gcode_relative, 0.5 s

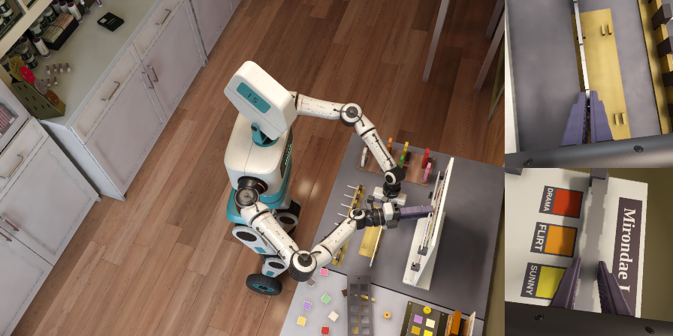R 692 -113 312, 95 30 0, 0 0 100, 27. L 549 -45 33, -5 -34 -94, -99 13 0, 5. Base. Camera 462 -985 1897, -24 50 -83, 96 25 -13

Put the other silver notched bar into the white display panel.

T1 G91 G1 X0.0 Y0.0 Z0.0 A0.0 B0.0 C0.0 S48.3
T2 G91 G1 X0.0 Y0.0 Z0.0 A0.0 B0.0 C0.0 S0.2
